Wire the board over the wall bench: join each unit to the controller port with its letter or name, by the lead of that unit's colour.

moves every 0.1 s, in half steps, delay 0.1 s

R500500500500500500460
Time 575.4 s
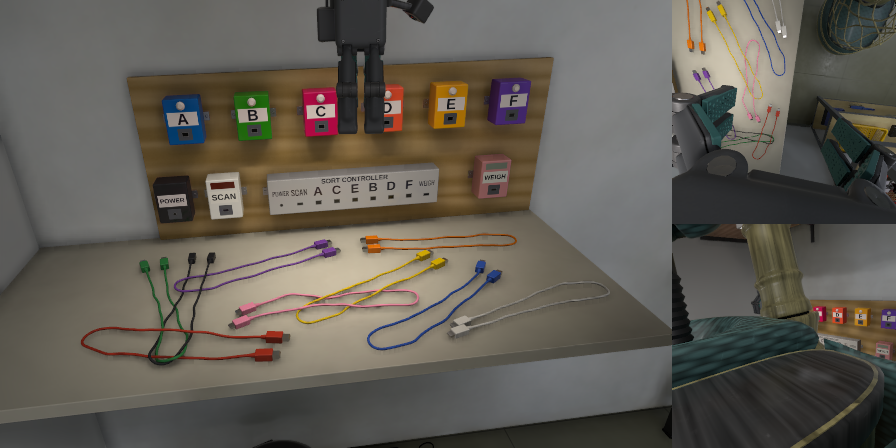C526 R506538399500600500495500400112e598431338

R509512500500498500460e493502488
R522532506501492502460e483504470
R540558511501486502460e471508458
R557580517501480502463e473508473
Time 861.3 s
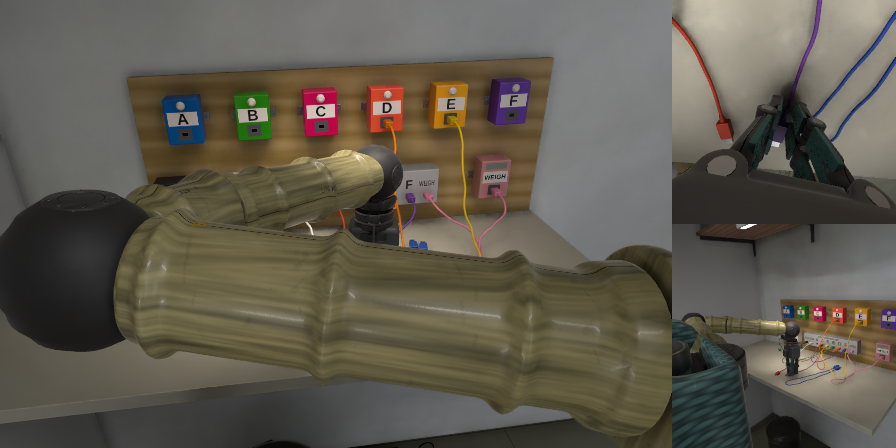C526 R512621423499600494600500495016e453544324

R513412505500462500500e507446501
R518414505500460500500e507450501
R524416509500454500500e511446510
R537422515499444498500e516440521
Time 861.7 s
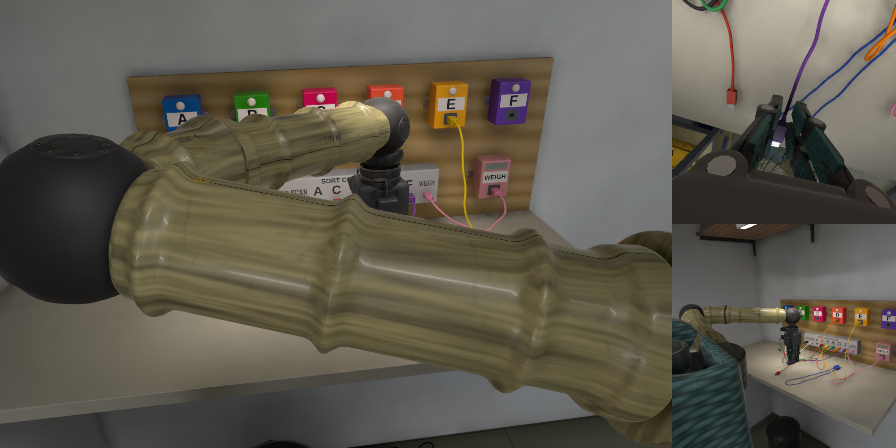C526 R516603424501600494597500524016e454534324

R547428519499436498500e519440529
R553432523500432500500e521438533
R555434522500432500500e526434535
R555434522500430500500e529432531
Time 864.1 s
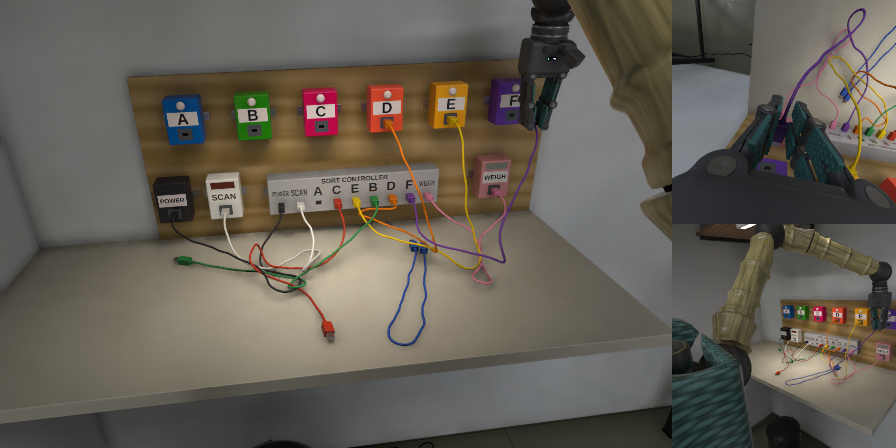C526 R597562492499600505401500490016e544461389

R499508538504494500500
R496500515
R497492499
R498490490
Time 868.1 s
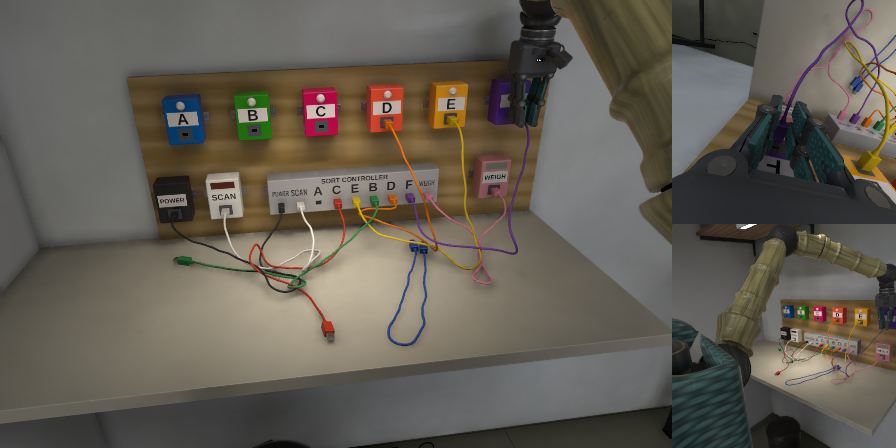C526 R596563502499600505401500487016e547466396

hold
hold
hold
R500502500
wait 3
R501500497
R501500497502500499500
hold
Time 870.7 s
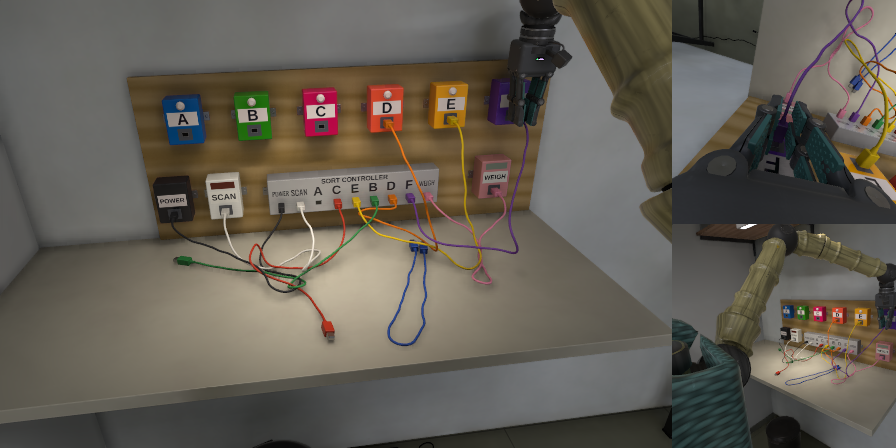C526 R595563502499600506401500487016e547466396

R501498502
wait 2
R502500504
R500502509
R499502513
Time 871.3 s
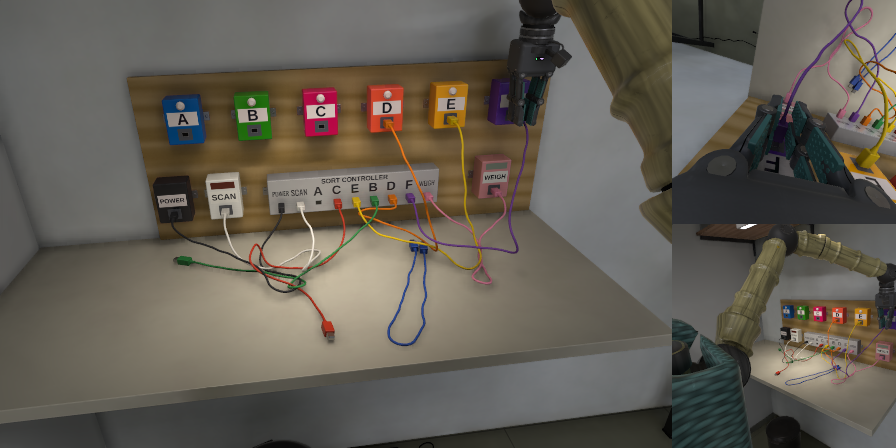C526 R595563503499600505401500487016e547466397

R500502515
R500502515
R499502518
R498502520
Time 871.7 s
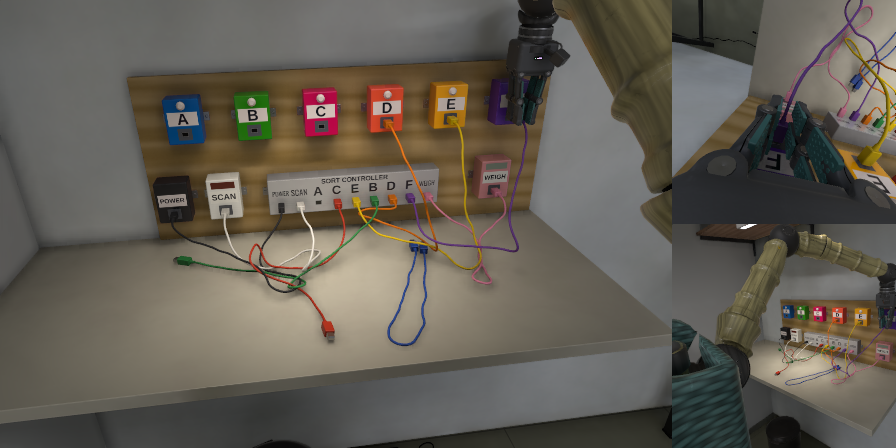C526 R595563504499600505401499487016e548468398

R500504524
R500502520
R498504525
R497504529
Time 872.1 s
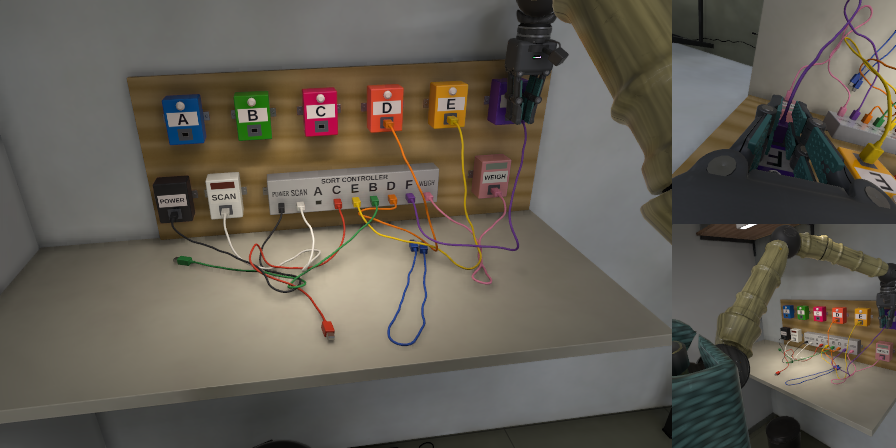C526 R595563505499600503401499487016e549469399

R500504504502500499500
hold
hold
hold
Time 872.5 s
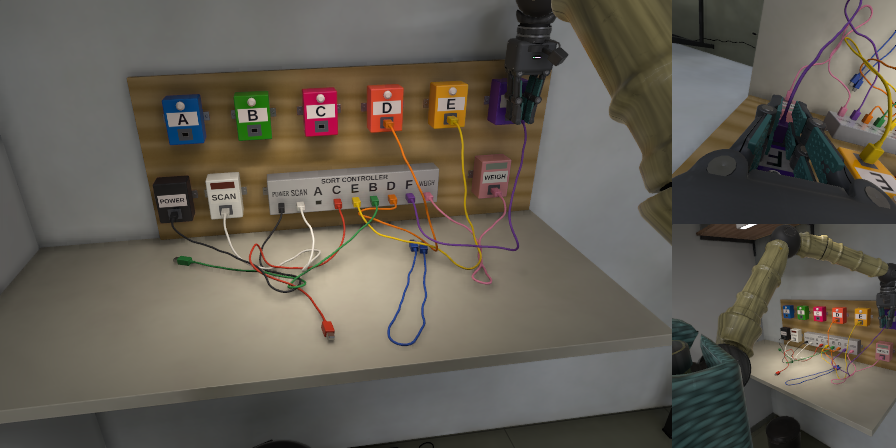C526 R595563505499600504401500487016e548468399

hold
hold
R502504504504500500500e490502498
R501504502e482506499
hold
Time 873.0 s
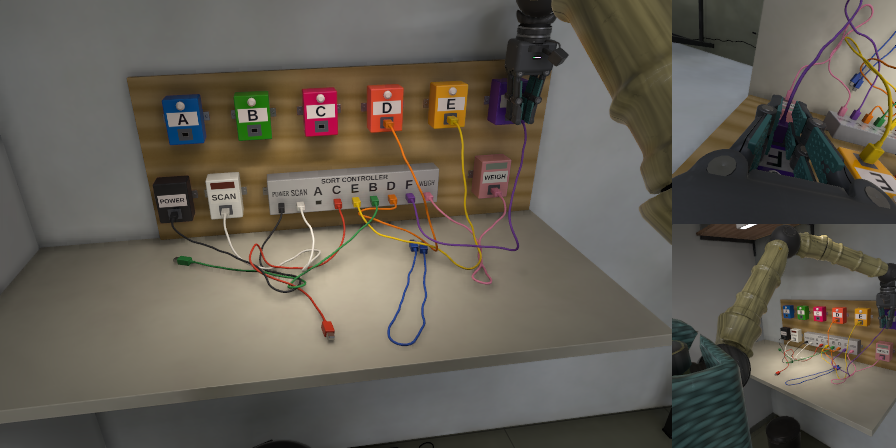C526 R595563505499600505401500487016e548468398

hold
hold
R500500500
hold
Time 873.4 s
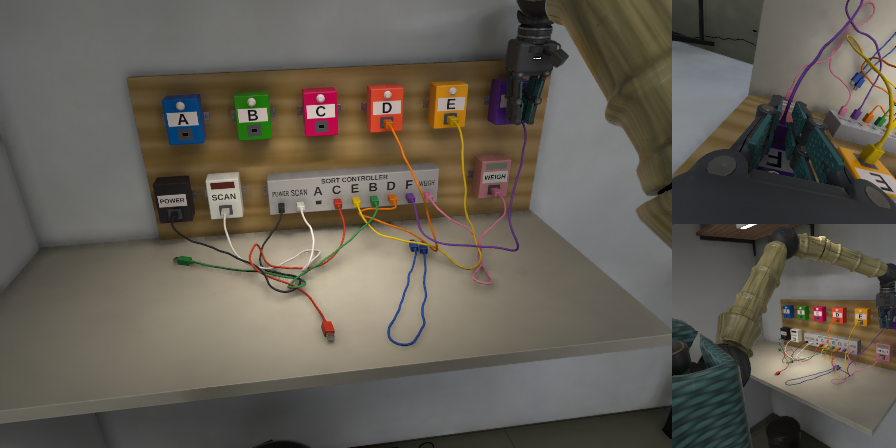C526 R595563505499600506401500487016e546469398

hold
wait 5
R500498500500500500526
hold
hold
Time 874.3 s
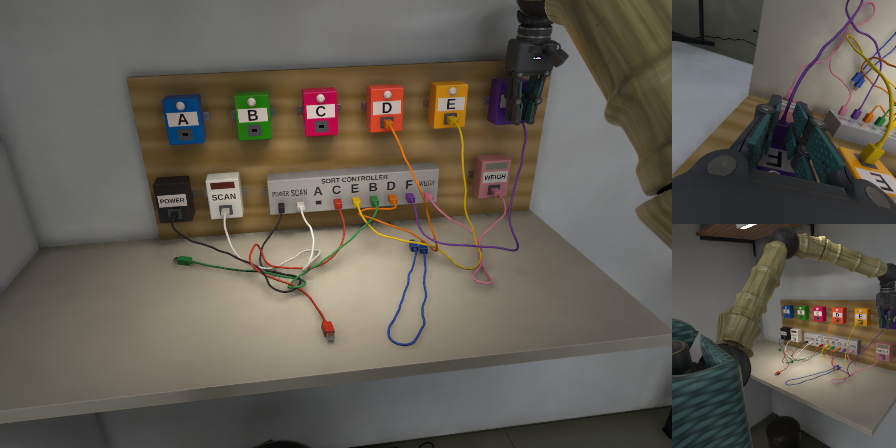C526 R595563505499600505401500487026e546469398

R500498496
hold
R501482487
R502462475
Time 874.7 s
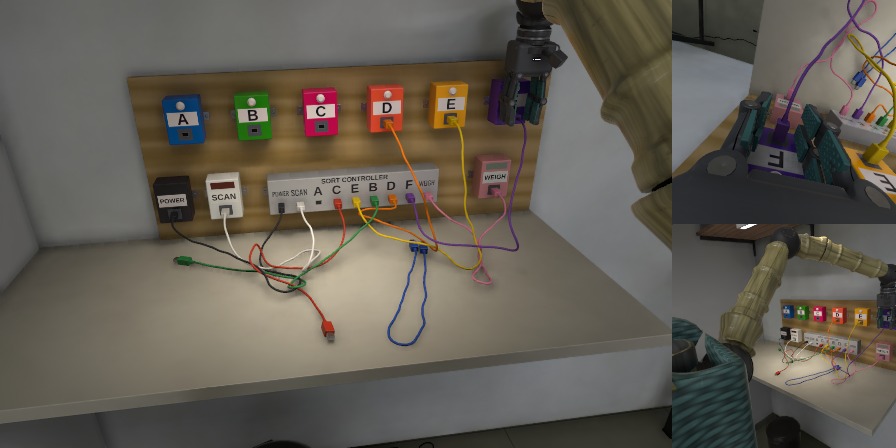C526 R595563506499600505401500487042e546468397

R505452446
R508456407e484468459
R501472377502502499500e473472453
R485492365502506499500e467482458
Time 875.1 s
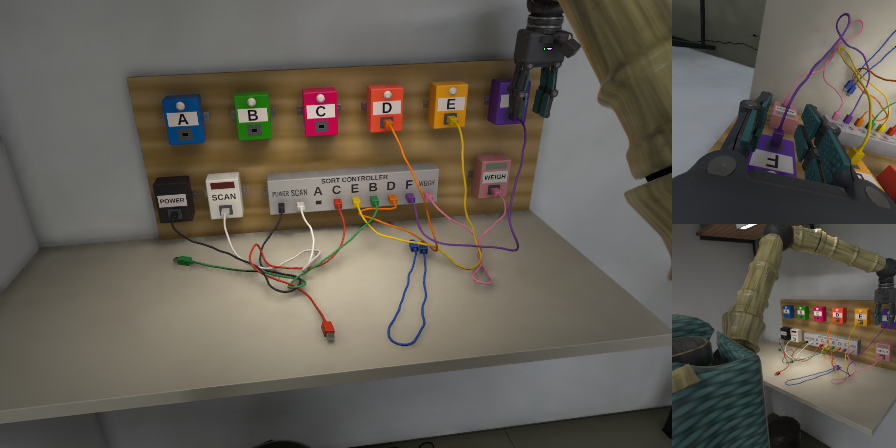C526 R597557495499600505401499487042e543459386

R462514371499510498500e458502474
R436532388497514499500e446522495
R419550409497516499500e439536511
R413562429496518500500e437544521
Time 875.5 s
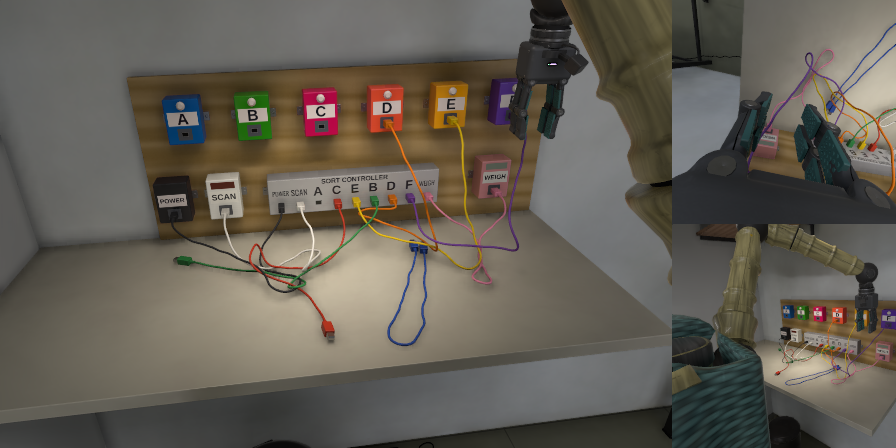C526 R587562469500600506400500496042e531451366

R413570444494518501500e438546518
R415578454494518501500e439542505
R413582461494518501500e437534486
R413582455494520502500e436528467
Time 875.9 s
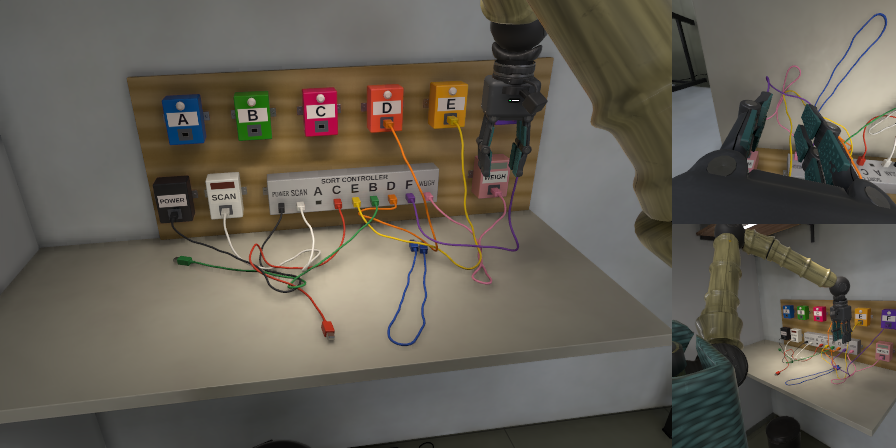C526 R566577452501600504401501511042e512459360

R411562434496520502500e435526456
R410550419500518500500e437524449
R410548413501518502500e441528454
R411550414499518503500e445534463
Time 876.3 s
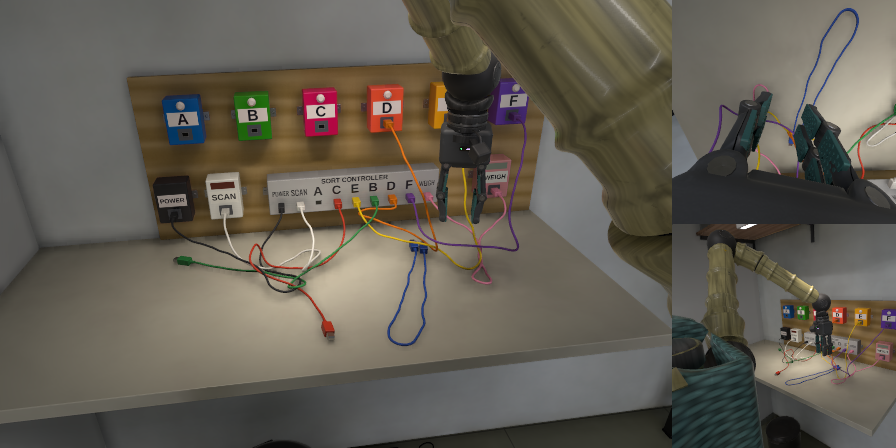C526 R549590441501600502403501524042e501463350

R412554423499518503500e448538470
R415558434498516501500e451540473
R431556456496514502500e463534479
R451548478494512502500e476524484
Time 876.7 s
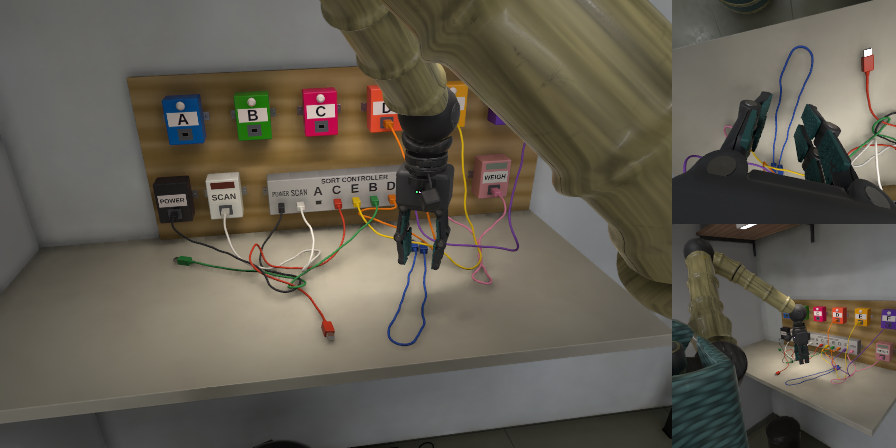C526 R530601423501600502407501536042e488470338

R472526486e488512492
R488502488
R499496492501500502500
hold
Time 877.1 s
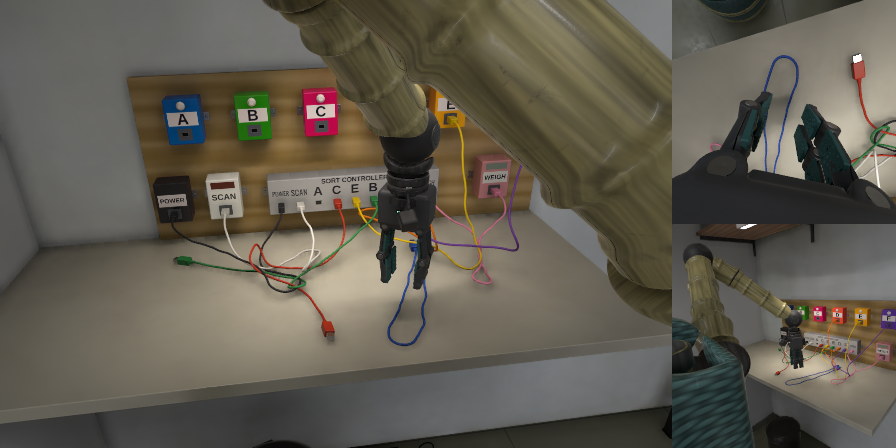C526 R525606420501600500408501540042e484473334

hold
hold
hold
hold
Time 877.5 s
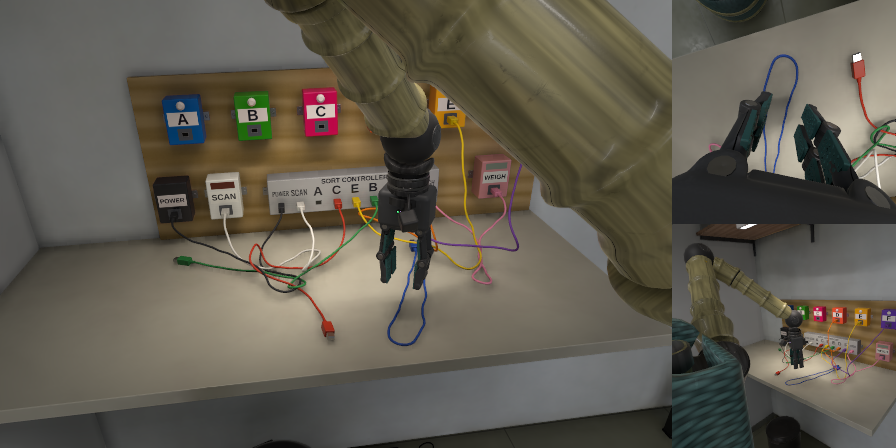C526 R525606421500600500408500540042e485473335

R501496497
R500496500
R499496498
hold
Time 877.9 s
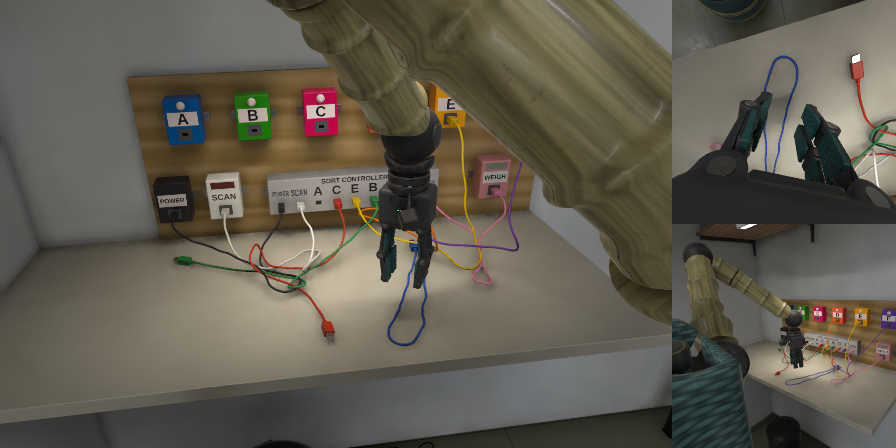C526 R525606421500600500408500540042e485473335

R501498497
hold
R500500500500500500473
R497514499
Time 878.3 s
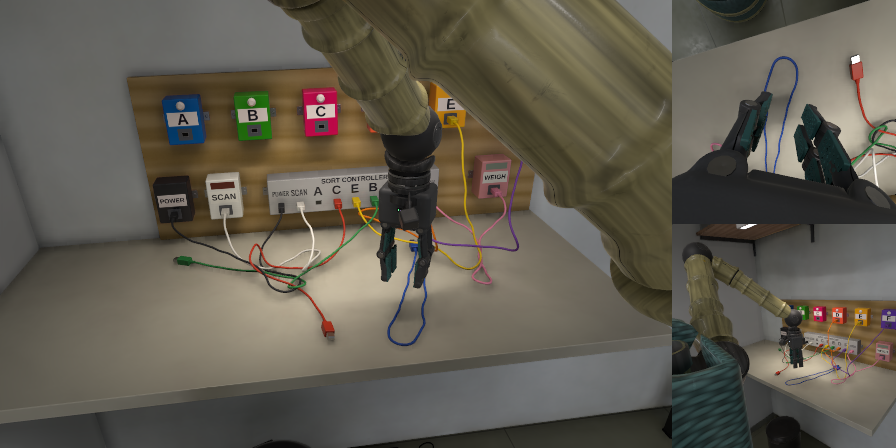C526 R525605421500600500408500540042e485473335

R494534501
R490554507e488526533
R488568507e487534540
R491566504e491530541
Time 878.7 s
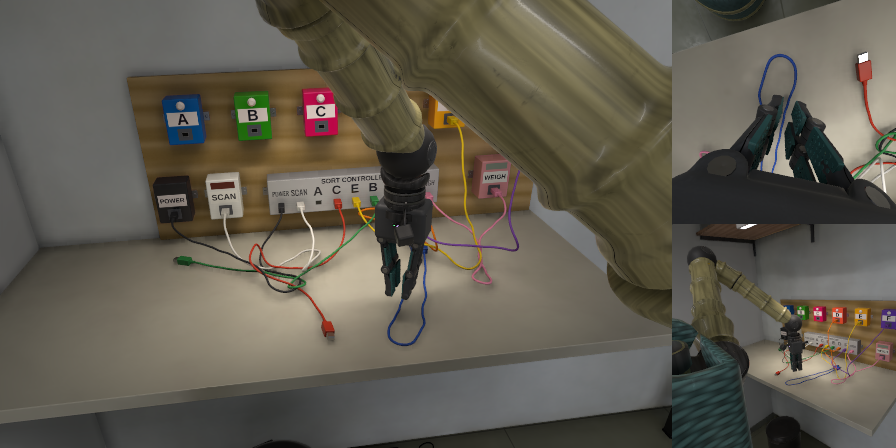C526 R524614421500600500408500540015e484476339

R496554500e496522537
R497538499e497516528
R500526500
R500516500
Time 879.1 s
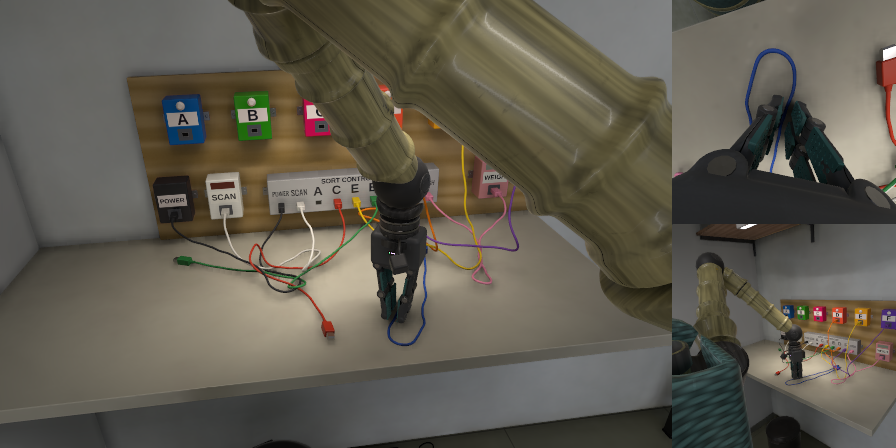C526 R523625422500600500408500540015e482482346

hold
hold
hold
R501500497500500500493
R501500497500500500493
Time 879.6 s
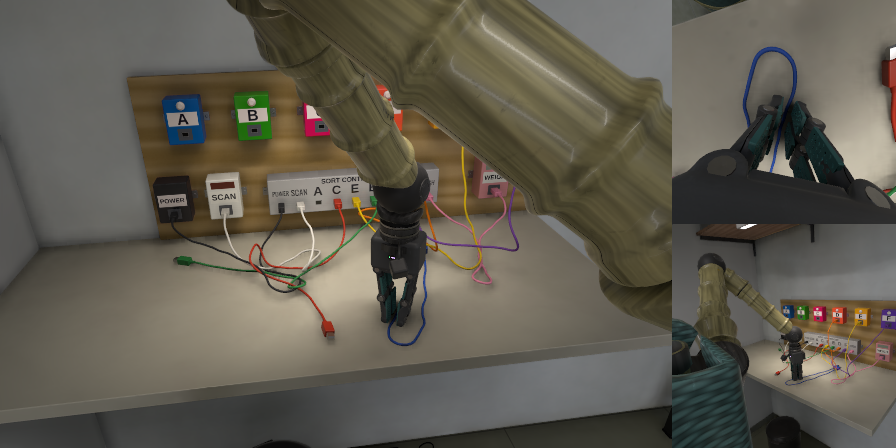C526 R523626422500600500408500540015e482482348

R500500500500500500486
hold
hold
hold
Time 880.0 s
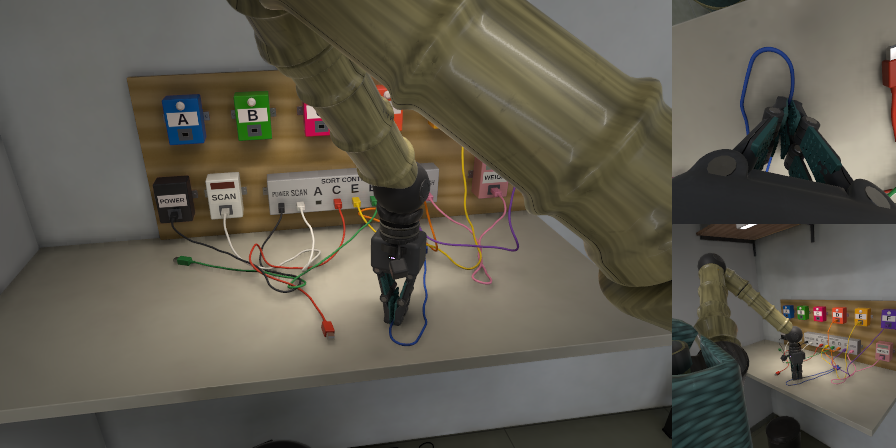C526 R523627422500600500408500540004e482482348

R499498498
R492492486498496501500
R481486471498490501500
R469484453496486502500
R457484436494482502500e496480441
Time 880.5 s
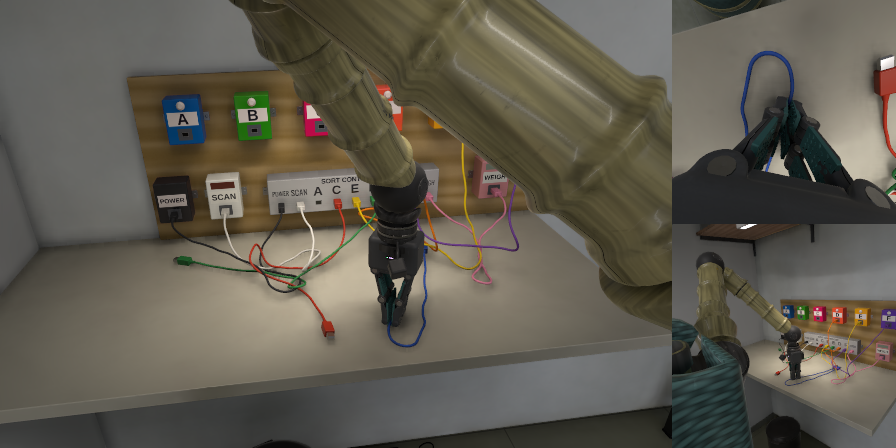C526 R521625419500600499407500537004e482481345

R449488428492478501500e494484435
R446492425490476502500e496484436
R448496425490476502500e498484440
R448496425490476502500e498486440
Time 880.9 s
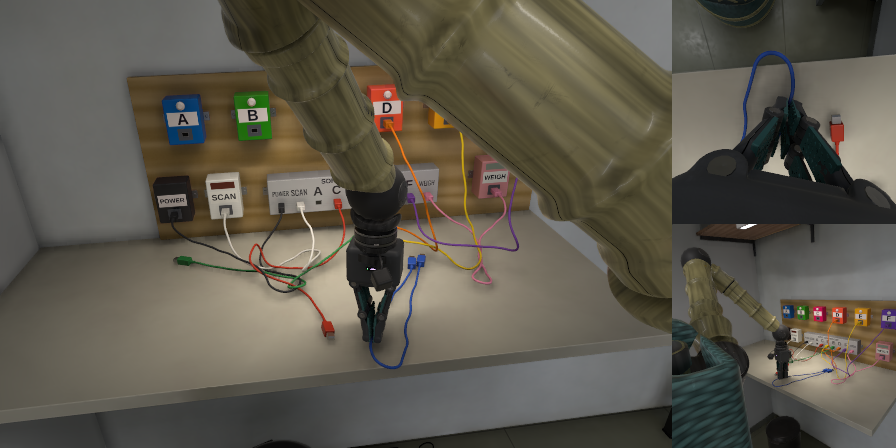C526 R510623404499600494402501522004e481477331

R445494423492476501500e501486436
R447496423492474501500e501488436
R449496422490472502500e502492438
R455496421489470500500
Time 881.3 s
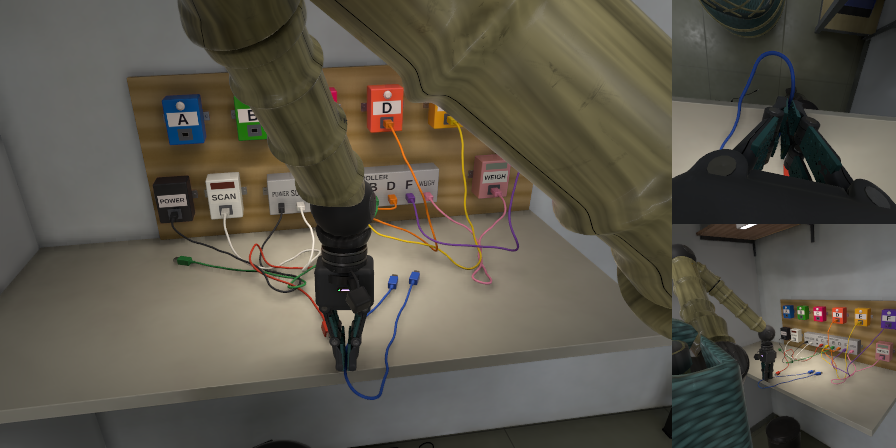C526 R499622388500599488400501503004e481474317

R481496425487458499500
R515496435484446498500e516480487
R553498462483444496500e514482513
R579500492487450495500e513486540
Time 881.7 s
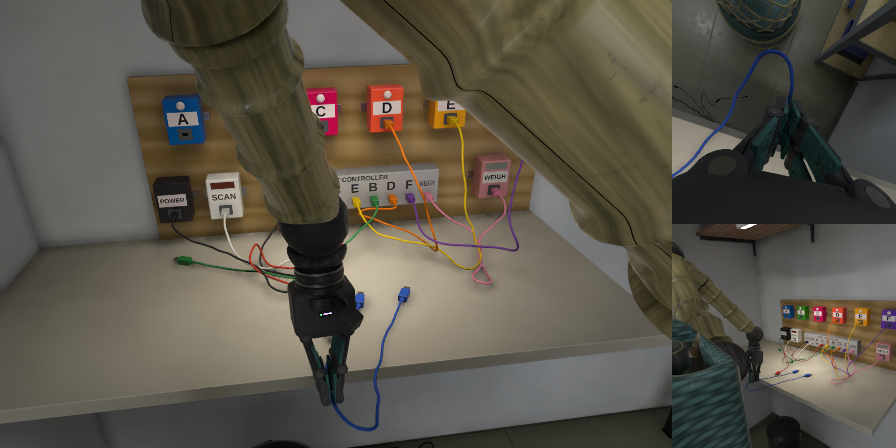C526 R495621372506598480404501472004e483471308

R590500511489458496500e513486555
R594502520493462494500e513490555
R595502524495464493500e512494554
R592502526496466495500e512496554
